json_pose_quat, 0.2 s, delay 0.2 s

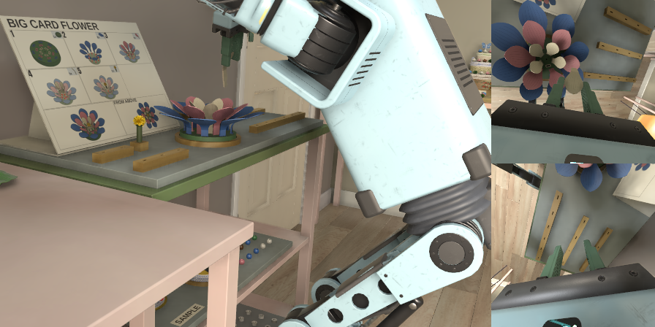R 457 -190 1061, -1 0 -100, 79 61 -1, 40. L 376 9 1015, 22 -30 -93, -6 -95 29, 33. Base. Camera -244 1119 1085, 44 -86 -25, -88 -47 5
{"right": {"position": [0.457, -0.190, 1.061], "rotation": [0.002, -0.439, -0.898, 0.002], "gripper": 0.040}, "left": {"position": [0.376, 0.009, 1.015], "rotation": [0.150, 0.982, -0.012, 0.114], "gripper": 0.033}, "base": [0.000, 0.000, 0.000]}

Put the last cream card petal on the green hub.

{"right": {"position": [0.457, -0.191, 1.061], "rotation": [0.000, -0.439, -0.898, 0.000]}, "left": {"position": [0.371, 0.029, 1.006], "rotation": [0.050, 0.991, 0.094, 0.078], "gripper": 0.030}}
